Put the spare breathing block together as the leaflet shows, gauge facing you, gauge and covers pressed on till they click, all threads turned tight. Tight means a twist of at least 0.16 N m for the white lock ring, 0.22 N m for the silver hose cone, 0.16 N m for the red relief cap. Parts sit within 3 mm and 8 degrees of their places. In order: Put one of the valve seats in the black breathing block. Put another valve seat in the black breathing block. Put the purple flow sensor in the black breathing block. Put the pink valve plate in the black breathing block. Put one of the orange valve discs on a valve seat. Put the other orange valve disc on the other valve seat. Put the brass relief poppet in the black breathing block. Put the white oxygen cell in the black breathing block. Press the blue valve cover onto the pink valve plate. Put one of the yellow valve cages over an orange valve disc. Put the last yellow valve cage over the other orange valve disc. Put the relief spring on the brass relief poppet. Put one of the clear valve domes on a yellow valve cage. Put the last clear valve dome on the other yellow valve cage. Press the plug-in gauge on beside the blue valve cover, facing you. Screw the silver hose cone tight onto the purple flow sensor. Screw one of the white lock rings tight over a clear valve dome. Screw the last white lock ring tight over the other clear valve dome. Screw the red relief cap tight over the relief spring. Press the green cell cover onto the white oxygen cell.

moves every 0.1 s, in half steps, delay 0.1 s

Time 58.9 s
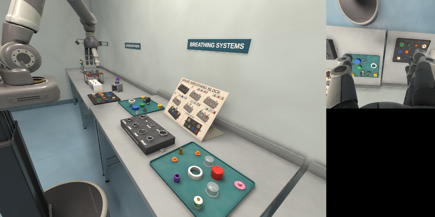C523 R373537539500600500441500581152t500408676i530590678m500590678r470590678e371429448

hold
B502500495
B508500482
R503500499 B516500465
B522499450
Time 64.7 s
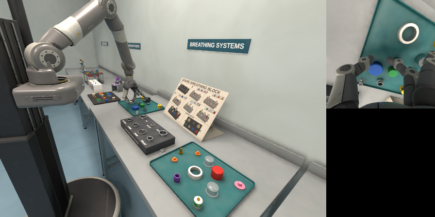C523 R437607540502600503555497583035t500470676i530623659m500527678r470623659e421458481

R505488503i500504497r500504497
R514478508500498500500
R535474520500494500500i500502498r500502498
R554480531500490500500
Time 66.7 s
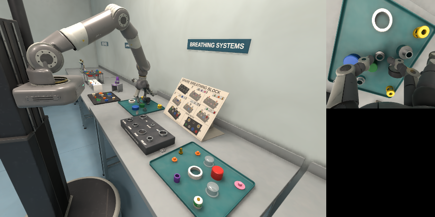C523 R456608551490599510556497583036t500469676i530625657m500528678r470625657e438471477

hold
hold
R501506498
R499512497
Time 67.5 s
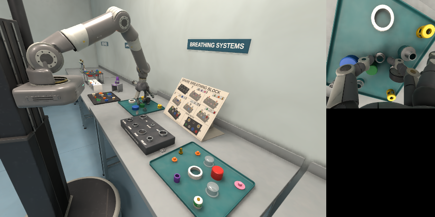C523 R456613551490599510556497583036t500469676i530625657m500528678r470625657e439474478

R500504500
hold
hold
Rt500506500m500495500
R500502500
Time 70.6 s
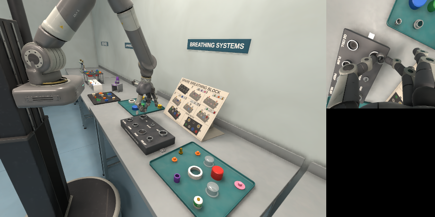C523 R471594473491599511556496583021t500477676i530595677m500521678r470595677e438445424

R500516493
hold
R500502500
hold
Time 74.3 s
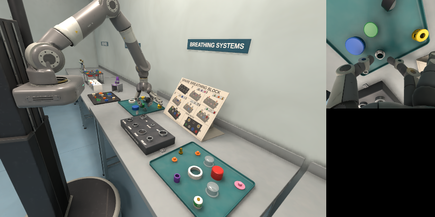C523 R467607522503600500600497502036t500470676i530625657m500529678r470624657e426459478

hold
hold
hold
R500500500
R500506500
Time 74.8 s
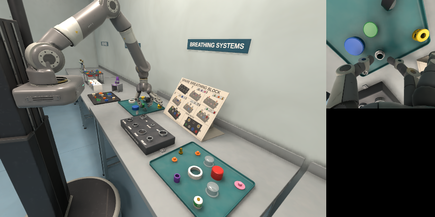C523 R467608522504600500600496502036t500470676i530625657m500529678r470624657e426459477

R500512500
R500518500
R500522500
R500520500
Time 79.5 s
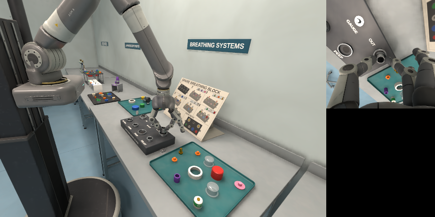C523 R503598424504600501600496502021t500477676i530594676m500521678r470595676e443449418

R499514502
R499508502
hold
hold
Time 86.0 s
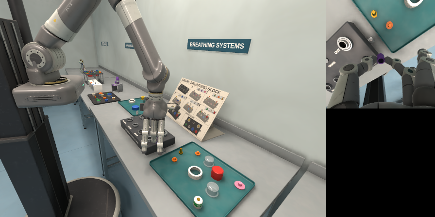C523 R492594398500600496494496400019t500478675i530605672m500521678r470600675e439445425

R445494588
R445496588
R443496587
R443498587
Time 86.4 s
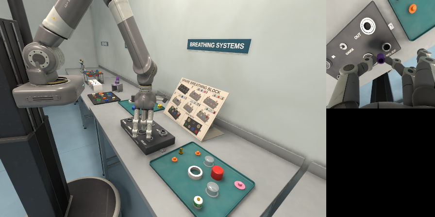C523 R479593418500600496494496400019t500478675i530605672m500521678r470599675e430439435

R446502586
R450506580
R457510567
R471514543
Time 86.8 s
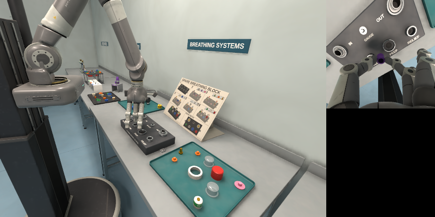C523 R467593436500600496494496400019t500478675i530605672m500521678r470599675e422437444

R486518520
R496514507
R499508502
hold
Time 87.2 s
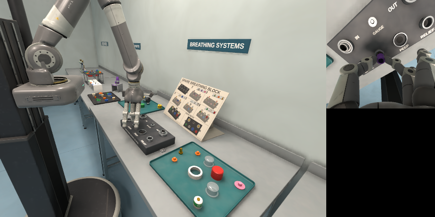C523 R463597443500600496494496400019t500478675i530605672m500521678r470599675e422438448

hold
hold
R502506501497500501500
R502512504
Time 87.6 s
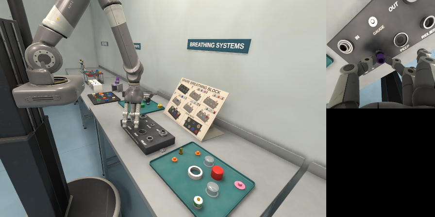C523 R463597443500600497494497400019t500478675i530605672m500521678r470599675e422438448

R502518504497500501500
R500520500
R500516500
R500512500
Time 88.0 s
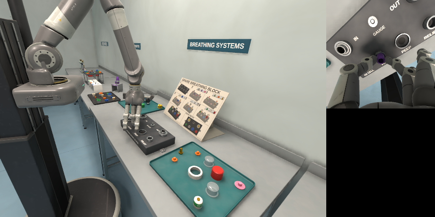C523 R463600443499600495494495400019t500478675i530605672m500521678r470599675e425441451

hold
hold
hold
R500500500t500505498m500491497
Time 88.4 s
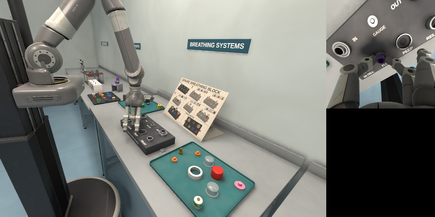C523 R463602443499600495494495400019t500478675i530605672m500521678r470599675e426442451

R500502500t500502499m500497499
Rt500499500m500501500
R500498500t500498500m500502500
R500486500t500497500m500503500
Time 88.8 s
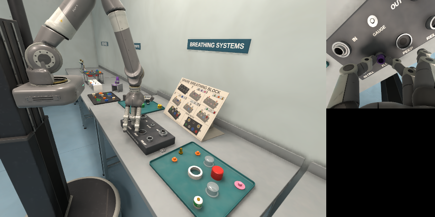C523 R463602443499600495494495400021t500478675i530605672m500522678r470599675e426442451

R502472497t500496500m500504500
R523468481t500496500i500501499m500503500r500502499
R543474465i500510493r500513492
R553484459t500498500i500515489r500514491
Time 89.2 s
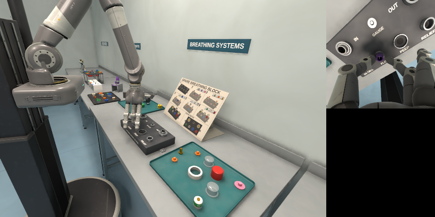C523 R465597442500600495494495400028t500474676i530605672m500526678r470600675e423439449

R549492463i500515489r500514491
R537496473t500499500i500510492r500513490
R525498480i500506495r500511491
R513500489
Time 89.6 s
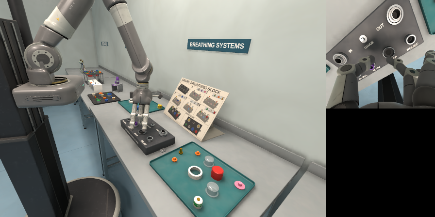C523 R476595434499600495494495400031t500472676i530621661m500526678r470617664e427440445

Ri500502498r500504496
Rr500502498
Ri500501499
Rt500499500i500503497m500501500
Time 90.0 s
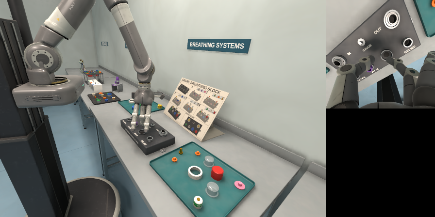C523 R477595433499600495494495400031t500472676i530622659m500526678r470624657e428441445

Rt500490504m500510503
Rt500470507m500530506
Rt500450504m500550503
Rt500447497m500552497
Rt500462494m500536494
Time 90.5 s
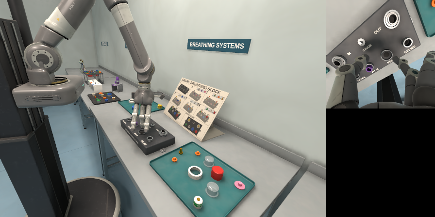C523 R477595433499600495494495400085t500446683i530622659m500555684r470624657e428441445

Rt500478494m500517495
Rt500489496
Rt500495498
R501500498t500503499i500503498m500497500
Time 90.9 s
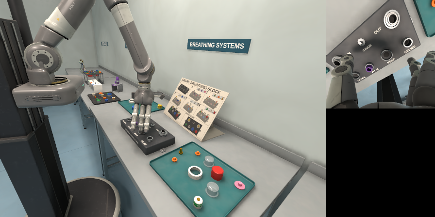C523 R477595433499600495494495400152t500409677i530622659m500590678r470624657e428441445

R512494491498502499500t500512500m500488500
R526488478499504497500
R548490461500508493500t500510499m500490499
R569492445499510490500t500508499m500490499
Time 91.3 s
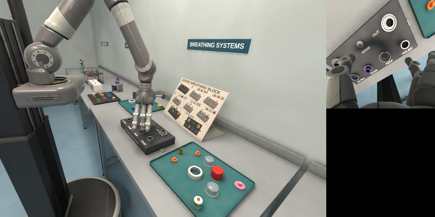C523 R480594430500600494492494400139t500417677i530624657m500580679r470624657e428441444

R579496439498512492500t500507499m500489500
R580498437498512492500t500506499m500488500
R578500436497512489500t500507500m500488500e537522473
R578500436497514489500t500507500m500488500
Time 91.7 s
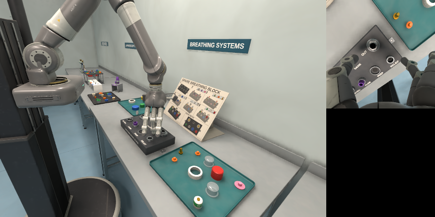C523 R497593418506600493483494402117t500426676i530625657m500567678r470624657e435445440

R580502437497512489500t500508500m500488500
R580504440497512489500t500509500m500488500
R580506437495512488500t500509500m500488496
R578506436495512488500t500509500m500488490
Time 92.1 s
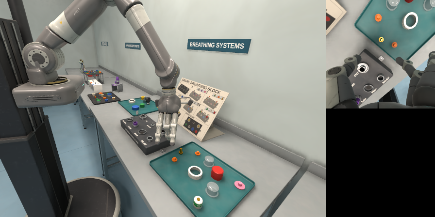C523 R517593402513599489472493404091t500435676i530625657m500550678r470624657e446454434

R579508439497512489500t500509500m500487483
R580508437495512488500t500510500m500488487
R579510439494512490500t500510500m500489492
R579510439494512490500t500511494m500490498
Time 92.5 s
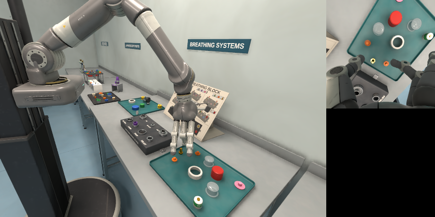C523 R532595390518597485464493407067t500444676i530625657m500534662r470624657e453462431

R580512437495512488500t500512488m500488499
R579516439495512488500t500512485m500495500
R579518439494512490500t500512487m500495500
R579520442494514490500t500510492
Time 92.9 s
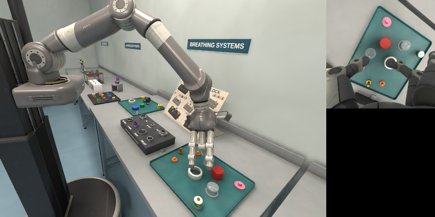C523 R550598376523595480455492411040t500460666i530625657m500523660r470624657e462475426

R578524441494512490500t500507497
R575530442494512490500t500505500
R568538447494510490500t500505501
R557544457495508493500t500507500
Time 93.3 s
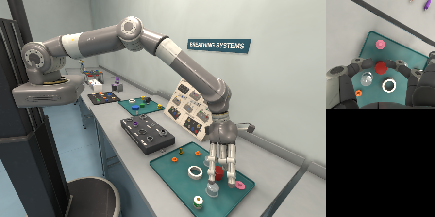C523 R569604361527593473445492417027t500470658i530625657m500520660r470624657e470501417

R536542474496504495500
R515534490498502496500t500501499m500499499
R505518499t500501499i500497502m500496498r500498502
R502508501t500502500i500501500m500499500r500501500
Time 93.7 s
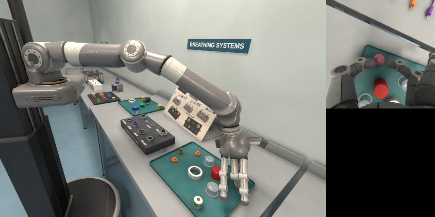C523 R576612356528591470442492419021t500475658i530624657m500520660r470624657e471514412

Rt500501500i500500501m500498500r500500501
R499502502t500502500i500502499m500502501r500501499
hold
Rr500501499
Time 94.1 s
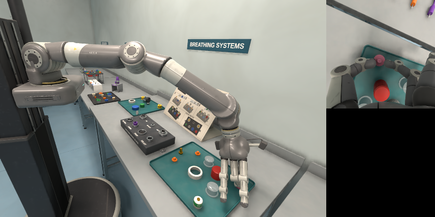C523 R576613356529591470442492419019t500476658i530625657m500518660r470624658e471514412

R500500500t500501500
R500506500
R500514500
R500516500
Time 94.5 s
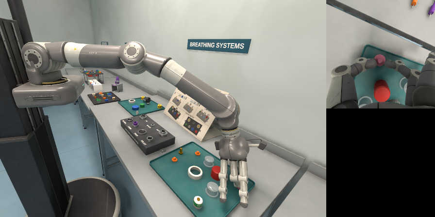C523 R576614356529591470442492419019t500477658i530625657m500520660r470625657e471514412

R498514499
R497508501
hold
hold
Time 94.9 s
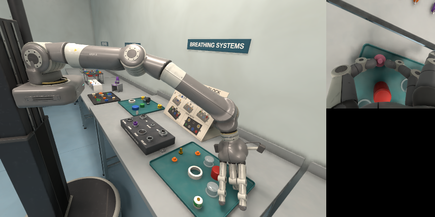C523 R576617356529591470442492419019t500478658i530625657m500520660r470625657e471517412

hold
R501502498t500504500m500496500
Rt500505500m500495500
Rm500495500
Rt500504500m500495500
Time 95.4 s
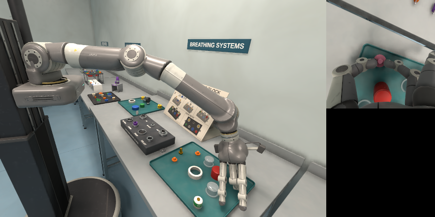C523 R576617356528591470442492419014t500480658i530625657m500517660r470625657e471517411

Rt500503500m500495500
Rt500503500m500495500
Rt500499499m500499499
Rt500501498i500498502m500496497r500497503
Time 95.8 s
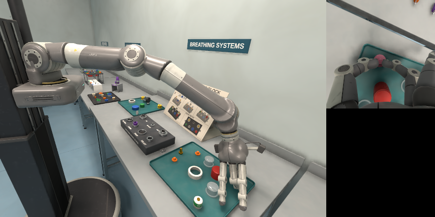C523 R576617356529591470442492419007t500483658i530625657m500513661r470625657e471517411

Rt500503497i500494506m500495496r500493506
R500498500t500503498i500490508r500493506
R499482502t500504498m500495497r500492506
R495462504i500492506r500492506
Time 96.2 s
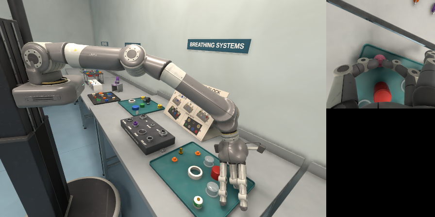C523 R576616356528591470442492419007t500482658i530617663m500512660r470619662e471517411

R480440514501504498500i500492505r500492506
R462426526501508498500i500492505r500492505
R441428542500512500500i500492505r500492505
R425444551500514500500i500492505m500495498r500492505
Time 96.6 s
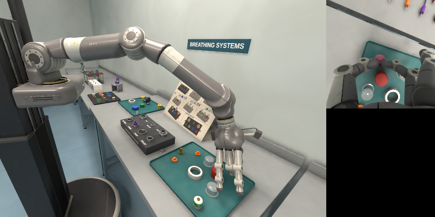C523 R568601362529591469438493422007t500482658i530607670m500512660r470607670e469495423

R417460556502516501500i500492505r500492505
R412468560502518501500
R412476560502518501500
R411482562502518501500e457442567
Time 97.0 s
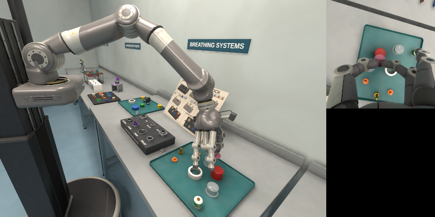C523 R552594373526591468430495429007t500483658i530599675m500513660r470600674e463480435

R411486562501518503500e455450566
R410490564501518503500e453458570
R411494562500518500500e450466571
R410498561500518500500e449472570
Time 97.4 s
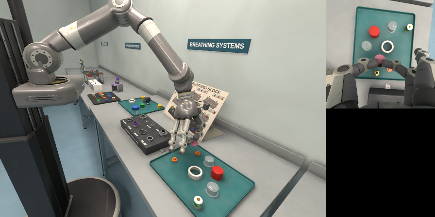C523 R532591387523591466421496439007t500483658i530599675m500513660r470600675e452468450

R410498561502518501500e447476569
R411500562502518501500e445480568
R411504562500518500500
R411506562500518500500
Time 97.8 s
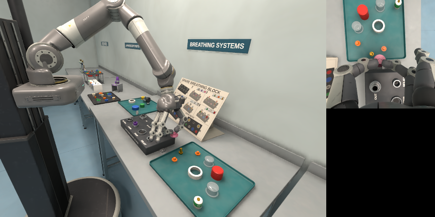C523 R512591401519591464414498449007t500483658i530599675m500513660r470599675e440461464

R411510562500518500500
R411512562500516500500
R411516562500516500500
R415518560500518500500
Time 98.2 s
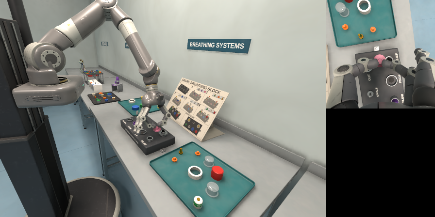C523 R492593414516591462408499461007t500483658i530599675m500513660r470599675e426459478

R423524555500516500500
R435528546500512500500
R458530529502508501500
R480528514502504501500
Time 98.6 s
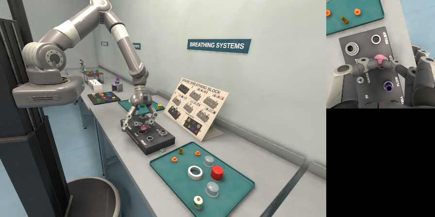C523 R476599425512591461404500471007t500483658i530599675m500513660r470599675e414462489

R494518503
R499508502
R500502500
hold
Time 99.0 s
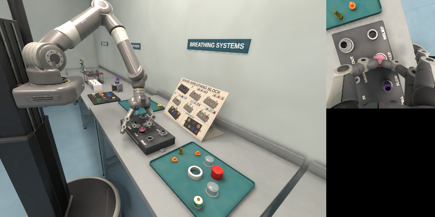C523 R474602426512591461404500472007t500483658i530599675m500513660r470599675e414464491

hold
hold
R500502500498500503500e506506501
R503504499497500510500
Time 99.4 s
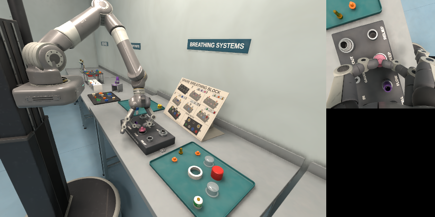C523 R474602426511591461404500472007t500483658i530599675m500513660r470599675e414464491

R503508499498500512500
R500512500496500511500
R498514499
R500514500
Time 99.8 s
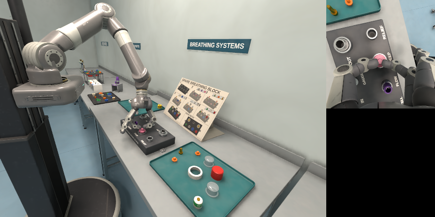C523 R474604426504591458405491472007t500483658i530599675m500513660r470599675e417468493

hold
R500502500502500501500
hold
hold
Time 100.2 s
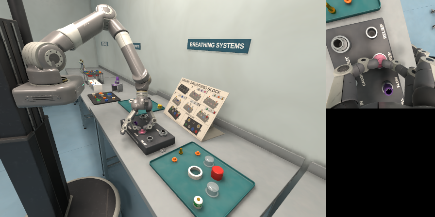C523 R474606426504591459405491472007t500483657i530599675m500513660r470599675e418469493

Rt500502499m500495498
R500502500t500501499m500498499
Rt500499500m500501500
R501500498t500498500m500502500
R505486496t500496500m500504500
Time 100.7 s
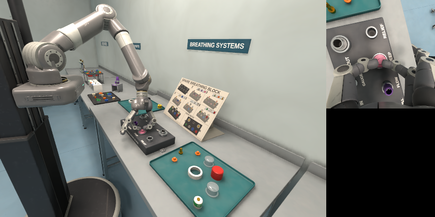C523 R474606426503591459405491472008t500482657i530599675m500513660r470599675e418469493

R510470490503498499500t500496500i500511494m500506500r500510494
R533472466510494503500i500518488m500505500r500517489e533468454
R558480439517492507500i500517488r500518487e572468419
R575490425521490507500i500508494r500513490e589480406
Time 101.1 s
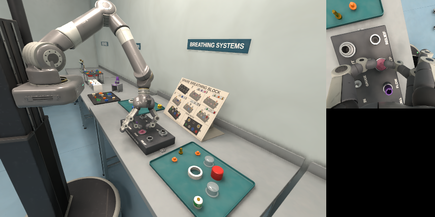C523 R482601420503594465406491467017t500479657i530612668m500519660r470614666e425464483

R579496423521488507500i500507494r500510492e587500412
R574502427521488507500i500507495e584510410
R573508429519488506500r500504497e579512402
R575512425519488506500i500505496
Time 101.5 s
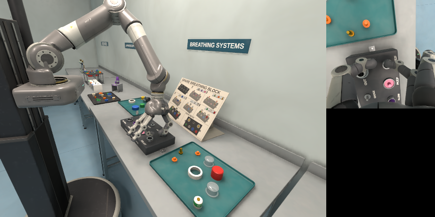C523 R497601406499598478409490459018t500478657i530617664m500519660r470624658e440464468

R575518425520488509500i500507494
R568528433518490508500
R561538443517492507500
R540538463512494502500
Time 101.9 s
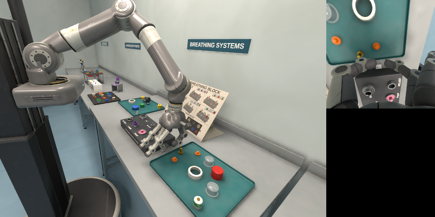C523 R512606390493599492414490450018t500478657i530624658m500519660r470625657e456472446

R517534482
R504522498501500498500
R501512503
hold
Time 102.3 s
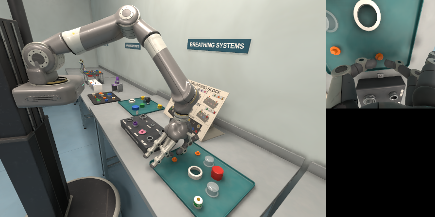C523 R516612387492600496415491448018t500478657i530625657m500519660r470624657e462480437

hold
hold
hold
R500508500
